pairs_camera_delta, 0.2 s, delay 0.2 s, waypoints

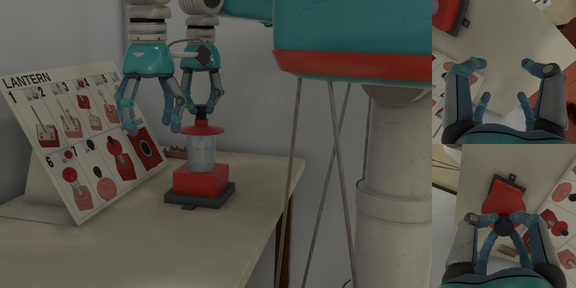R -31 -75 994, -1 97 24, -77 -15 62, 28, tips 0 -21 122, 20 0 123, 0 20 122, -21 0 123. L -104 -34 780, 0 97 24, 89 11 -44, 76, tips 0 45 123, 45 0 123, 0 -45 123, -45 0 123. Base. Camera 357, 0 -97 -24

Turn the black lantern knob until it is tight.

R: position x=+0 y=+0 z=+0 rotation rx=-0.2 ry=+51.3 rz=+12.4 grip=-15 thumb thumb_x=+0 thumb_y=+12 thumb_z=-5 index index_x=-18 index_y=+0 index_z=-9 middle middle_x=+0 middle_y=-17 middle_z=-8 ring ring_x=+19 ring_y=+0 ring_z=-9 | L: position x=+0 y=+0 z=+0 rotation rx=+0.2 ry=+0.3 rz=+0.0 grip=+1 thumb thumb_x=+0 thumb_y=+0 thumb_z=+0 index index_x=+0 index_y=+0 index_z=+0 middle middle_x=+0 middle_y=+0 middle_z=+0 ring ring_x=+0 ring_y=+0 ring_z=+0
